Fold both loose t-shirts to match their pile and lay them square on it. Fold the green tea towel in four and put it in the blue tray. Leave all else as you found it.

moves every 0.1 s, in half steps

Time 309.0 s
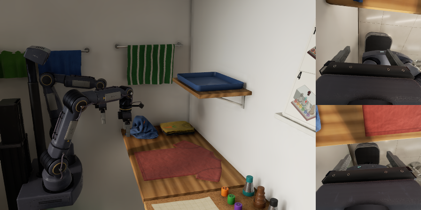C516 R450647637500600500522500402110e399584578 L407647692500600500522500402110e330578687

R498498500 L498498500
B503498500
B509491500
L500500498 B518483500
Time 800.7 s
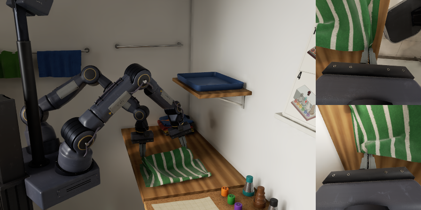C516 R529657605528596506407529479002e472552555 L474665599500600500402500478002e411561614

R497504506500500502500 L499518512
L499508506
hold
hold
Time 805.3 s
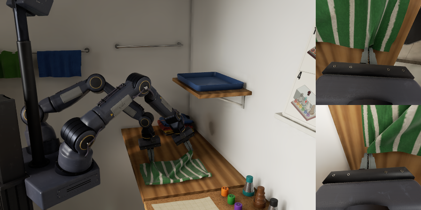C516 R539668619546588510414547480002e472563571 L485676607510599502403510478002e416571616

R501482492 L499476494500500496500e495482489
R501474486500500498500 L499462488502500496500
R502468482 L502454484503500494500
R504464478500500498500 L502448482501500492500
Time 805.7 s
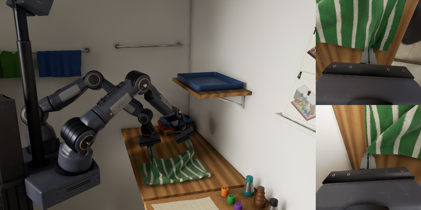C516 R540663617546588510414547480002e471560568 L486669605513599503403514478002e414566613

R504460476 L502446480501500492500
R504460476500500498500 L502446478503500494500
R505460474500500496500 L502448478503500494500
R505460472503500492500 L504450478503500492500
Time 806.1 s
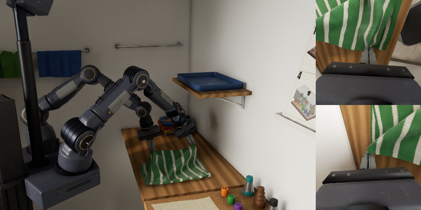C516 R542655611548587510415549481002e470554563 L487658600518598505404519478002e410558610

R505454472505498488500 L505448474505500490500
R503452472505498488500 L503450472505500488500
R505452470505498488500 L503452470505500488500
R507454469505498486500 L505452468505498490500
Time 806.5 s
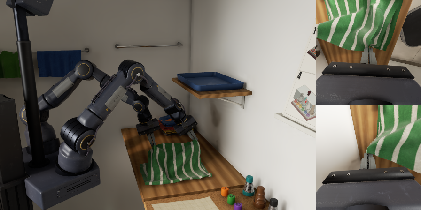C516 R543645605554583515419556482002e465546558 L488647595526596508406527479002e406552604

R505456466505498486500e482472474 L505454466505498490500
R506458464505498488500e483474472 L506456464507498491500
R506460462505498488500 L506460462507500491500
R506464460505498490500 L506460462507500491500
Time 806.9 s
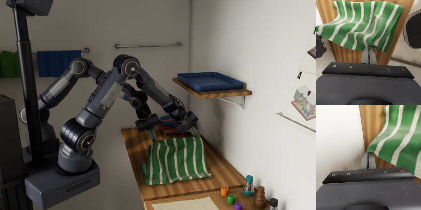C516 R545637597561577519425564483002e460540552 L490638587532594513408534479002e403548597

R506464456505496492500 L506460460505498492500
R509466455505496492500 L506464456505498492500
R509468453505496492500 L509466453507498493500
R507472450507498493500 L509470453507498493500
